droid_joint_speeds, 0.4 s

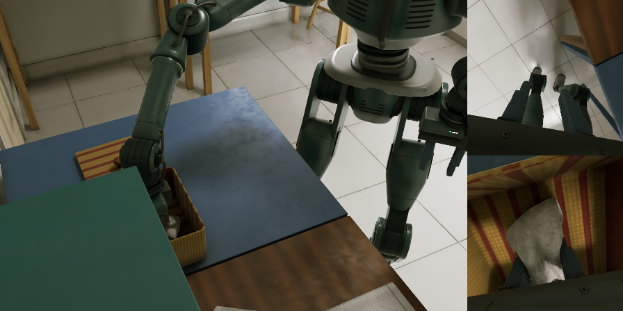R joints 79 32 -108 43 -78 67 -126, 593 -348 30, 0 0 -100, -69 -73 0, 34. L joints 96 52 -104 129 88 -79 81, 342 170 170, 0 -3 -100, 7 -100 3, 41. Torso joints 395. Base. Camera 1168 81 865, -68 -29 -67, -38 93 -1

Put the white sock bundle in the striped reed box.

[-0.01, -0.01, 0.00, -0.01, 0.00, 0.00, -0.01, 0.32, 0.00, 0.00, 0.00, 0.00, 0.00, 0.00, 0.00, 0.62, 0.000, 0.000, 0.000, 0.000]
